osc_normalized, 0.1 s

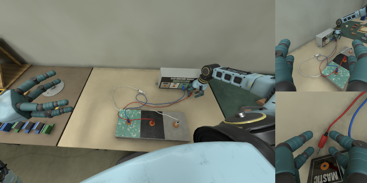R 373 -550 46, -2 2 -100, 68 74 0, 30, tips 19 -23 131, 19 23 131, -19 23 131, -19 -23 131. L 373 139 402, 30 -94 -16, -95 -30 -4, 112, tips 19 66 131, 19 -66 131, -19 -66 131, -19 66 131. Base. Camera 121 -26 650, 55 -20 -81, -34 -94 0

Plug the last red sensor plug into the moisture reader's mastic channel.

[-0.001, 0.017, 0.006, 0.000, 0.008, -0.093, 0.47, 0.000, 0.000, 0.000, 0.000, 0.000, 0.000, 0.000, 0.000, 0.000, 0.000, 0.000, 0.000, 0.000, 0.000, 0.000, 0.000, 0.000, 0.000, -1.00, 0.000, 0.000, 0.000, 0.000, 0.000, 0.000, 0.000, 0.000, 0.000, 0.000, 0.000, 0.000, 0.000, 0.000, 0.000]
